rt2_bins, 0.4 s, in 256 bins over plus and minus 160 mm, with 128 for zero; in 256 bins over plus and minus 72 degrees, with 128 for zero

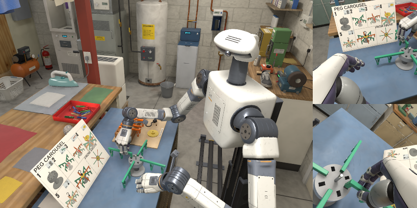R 518 -205 131, 0 0 -100, 51 86 0, 5, tips 15 36 125, 24 57 125, 6 57 126, -10 43 56, -22 41 51. L 427 122 229, -18 -47 -87, -93 36 1, 96, tips 15 12 123, 21 -106 124, 4 -106 125, -13 -107 122, -28 -104 102. Base. Camera 559 777 1016, -18 -84 -51, -98 21 1

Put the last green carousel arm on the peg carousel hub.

0 129 128 127 129 124 129 255 128 128 128 128 128 128 128 128 128 128 128 128 128 128 128 128 128 128 128 128 128 0 128 128 128 128 128 128 128 128 128 128 128 128 128 128 128 128 128 128
